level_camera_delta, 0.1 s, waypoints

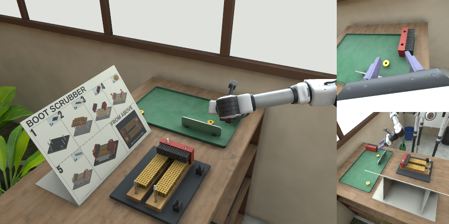R 201 625 955, 11 57 82, 99 1 -14, 66. Base. Camera 729, -1 55 83, 100 2 0

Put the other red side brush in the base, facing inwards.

R534510533500526500500 B500500500
